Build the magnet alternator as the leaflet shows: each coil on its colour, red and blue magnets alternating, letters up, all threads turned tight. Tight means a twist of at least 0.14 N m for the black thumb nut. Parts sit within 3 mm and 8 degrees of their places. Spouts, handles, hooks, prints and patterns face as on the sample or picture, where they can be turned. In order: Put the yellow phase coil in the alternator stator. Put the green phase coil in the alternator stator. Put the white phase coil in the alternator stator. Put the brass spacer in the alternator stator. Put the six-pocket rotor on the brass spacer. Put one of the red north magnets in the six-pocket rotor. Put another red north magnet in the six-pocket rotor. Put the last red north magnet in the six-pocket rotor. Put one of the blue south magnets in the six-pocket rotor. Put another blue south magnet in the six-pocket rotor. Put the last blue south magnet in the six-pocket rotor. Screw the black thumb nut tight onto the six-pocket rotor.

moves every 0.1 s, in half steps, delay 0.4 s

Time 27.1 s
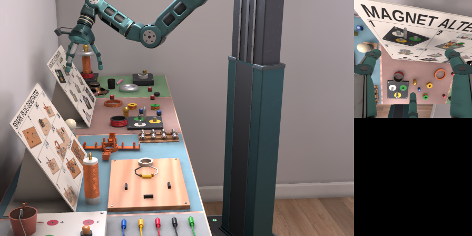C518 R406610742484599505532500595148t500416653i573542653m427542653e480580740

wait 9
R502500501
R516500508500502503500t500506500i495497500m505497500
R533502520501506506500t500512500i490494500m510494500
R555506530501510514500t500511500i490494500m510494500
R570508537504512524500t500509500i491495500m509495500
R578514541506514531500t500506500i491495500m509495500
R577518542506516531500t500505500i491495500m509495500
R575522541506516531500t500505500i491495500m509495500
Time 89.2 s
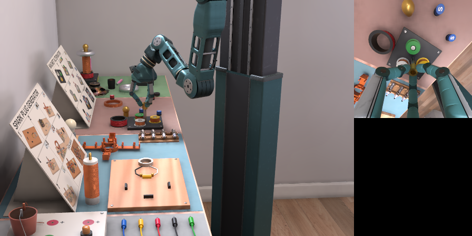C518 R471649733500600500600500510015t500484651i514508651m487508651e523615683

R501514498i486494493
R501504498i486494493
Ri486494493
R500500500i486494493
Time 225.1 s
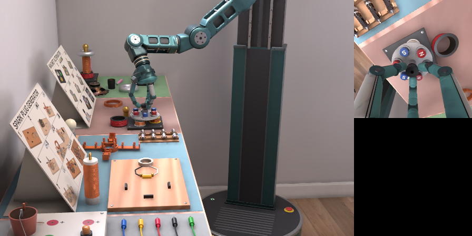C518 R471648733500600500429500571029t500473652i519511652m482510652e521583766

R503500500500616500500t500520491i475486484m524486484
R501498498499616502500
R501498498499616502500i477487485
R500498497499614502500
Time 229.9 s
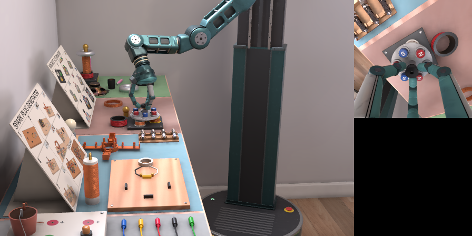C518 R471648733500600500457500590025t500477651i517510651m482510651e527590769

R501498498499614502500i476486484
R501496498499598502500t500510496i487493493m513493494
R498496499500570503500t500500501i499500500m501500500
R498496499500514503500t500499500i501500500m499500500
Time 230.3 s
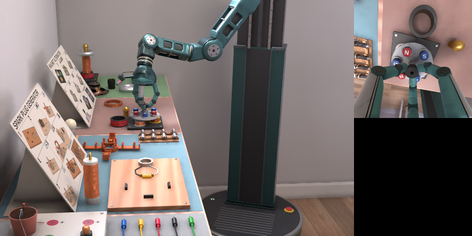C518 R471649733501600501538499592023t500478651i516509651m484510651e539601771

R498498499502448501500t500498500i501501500m499500500
R497500500500402500500t500498499i501500499m499501499
R497500500500386500500
R499500502500386500500
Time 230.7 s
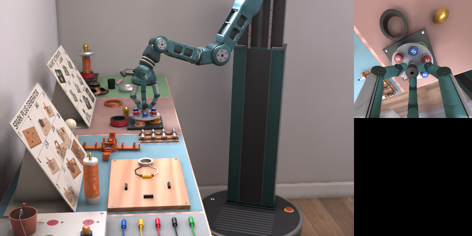C518 R471648733500600500576500565026t500477652i518510652m482510652e545604770

R500498500500386500500t500501500
R498498499498386499500t500502500
R498498499498384499500
R500500500498402499500t500502502i502501502m501499502
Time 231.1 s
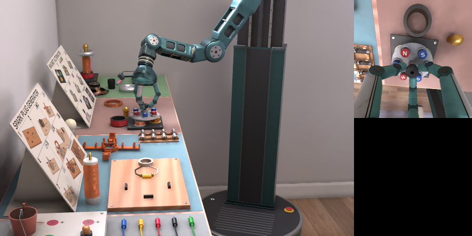C518 R471648733500600501511499599029t500475651i518511651m481511651e536598771

R501500498500432500500t500497502
R501500498500486500500t500497501i502501501
R500500500500552500500t500505498i494497498m504497498
R500500503500598500500t500515494i483490491m515491491
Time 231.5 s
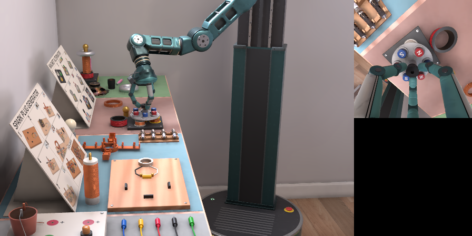C518 R471648733500600500437500578029t500476652i519511651m481511651e523586767

R502500501500614500500t500523490i474485485m524486484
R501500498500616500500t500523489i475486484m526485483
R501498498500616500500
R501498498499614502500i477487485
